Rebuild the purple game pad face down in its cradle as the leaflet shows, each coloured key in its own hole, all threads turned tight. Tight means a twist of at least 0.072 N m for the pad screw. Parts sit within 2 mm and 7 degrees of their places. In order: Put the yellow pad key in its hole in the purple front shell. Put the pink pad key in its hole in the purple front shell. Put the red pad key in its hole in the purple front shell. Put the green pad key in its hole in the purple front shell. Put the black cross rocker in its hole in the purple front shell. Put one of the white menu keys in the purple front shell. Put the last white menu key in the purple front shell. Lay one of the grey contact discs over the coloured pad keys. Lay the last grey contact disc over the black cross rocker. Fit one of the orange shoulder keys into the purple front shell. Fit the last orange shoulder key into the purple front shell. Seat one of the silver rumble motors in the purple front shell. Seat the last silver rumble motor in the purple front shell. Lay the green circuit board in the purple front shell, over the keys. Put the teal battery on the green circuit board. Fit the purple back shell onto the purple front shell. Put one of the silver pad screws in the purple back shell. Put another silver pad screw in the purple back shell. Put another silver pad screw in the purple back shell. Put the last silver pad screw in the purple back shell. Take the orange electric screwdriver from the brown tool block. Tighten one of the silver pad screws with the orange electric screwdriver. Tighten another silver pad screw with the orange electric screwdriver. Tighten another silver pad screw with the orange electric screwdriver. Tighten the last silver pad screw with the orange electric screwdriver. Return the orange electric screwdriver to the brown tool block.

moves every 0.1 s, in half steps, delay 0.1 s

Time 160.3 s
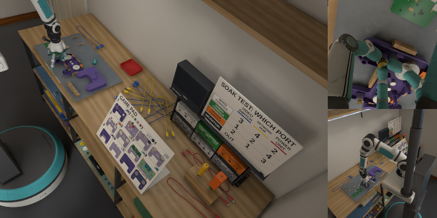C551 R373788562500600500599500513014t500485633i609465632m509512633r491512633l390464632e355630529

R500498498500568500500i496501504
R498498498500578500500i495501504l504501503
R498498498500582500500
R500498498500582500500i500501500l503501502
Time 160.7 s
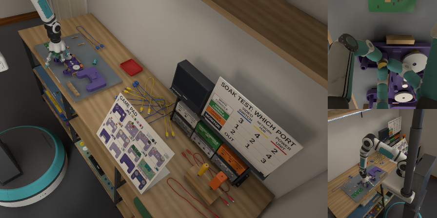C551 R373788562500600500592500460015t500485633i604466637m509512633r491512633l396466637e355631530

R500498496502582500500i500501500
R500498496502578500500
R500498498500566500500
R500498498500550500500t500502499i499500501m499499499r501498499
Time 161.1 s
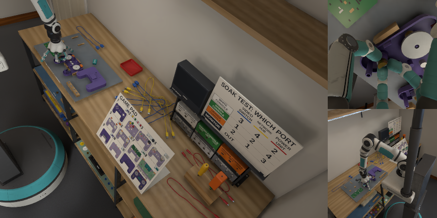C551 R373788562500600500558500418015t500485633i603467637m509512633r491512633l398467638e355630529

R500498498500528500500t500501500i500499500r500499500
Rt500499500i501500500m501500500r500501500
Rm501501500
Rt500499499r499501499
